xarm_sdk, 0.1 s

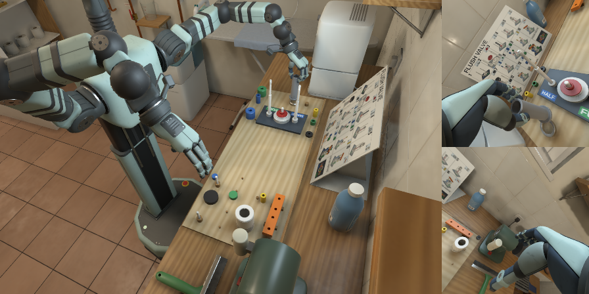R 536 -187 419, 0 0 -100, 100 0 0, 81, tips 13 -10 103, 18 89 104, 3 90 105, -11 90 102. L 470 510 171, -1 -1 -100, -99 12 1, 22, tips 13 -20 104, 20 -54 105, 5 -55 105, -8 -34 50. Base. Camera 852 -433 883, -45 49 -75, 80 59 -9
right.set_servo_cartesian([536.1, -187.3, 418.6, -179.9, 0.1, 90.0])
right.set_gripper_position(850)
right.move_thumb(12.5, -10.3, 103.3)
right.move_index(17.8, 89.0, 104.3)
right.move_middle(3.3, 89.6, 105.3)
right.move_ring(-10.6, 89.9, 102.2)
left.set_servo_cartesian([470.2, 510.4, 171.0, 179.6, -0.5, -96.9])
left.set_gripper_position(236)
left.move_thumb(12.6, -19.7, 104.1)
left.move_index(20.5, -54.3, 105.2)
left.move_middle(5.0, -54.9, 104.8)
left.move_ring(-8.3, -34.1, 50.1)
base.move(0.0, 0.0, 0.0)

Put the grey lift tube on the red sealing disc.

right.set_servo_cartesian([537.1, -187.6, 418.0, -180.0, 0.0, 90.0])
left.set_servo_cartesian([454.7, 463.7, 189.0, 178.9, -0.8, -101.4])
left.set_gripper_position(75)
left.move_thumb(14.6, -40.6, 98.1)
left.move_index(18.5, -44.5, 102.4)
left.move_middle(4.5, -45.3, 101.2)
left.move_ring(-8.3, -35.1, 48.1)
base.move(-0.1, -0.1, 0.0)
